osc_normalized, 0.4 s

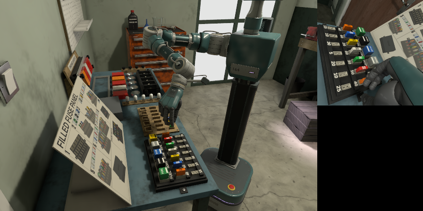R 549 -120 91, 4 1 -100, 100 7 4, 13, tips 15 33 124, 24 60 125, 6 61 125, -10 40 66, -21 39 59. Camera 1115 226 556, -70 -51 -51, -59 81 0

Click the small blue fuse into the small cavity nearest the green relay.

[-0.187, -0.172, 0.003, -0.003, -0.017, 0.399, 0.72, 0.001, -0.028, 0.005, -0.001, 0.015, 0.007, 0.000, 0.011, 0.011, 0.000, 0.002, 0.006, -0.001, 0.005, 0.009]
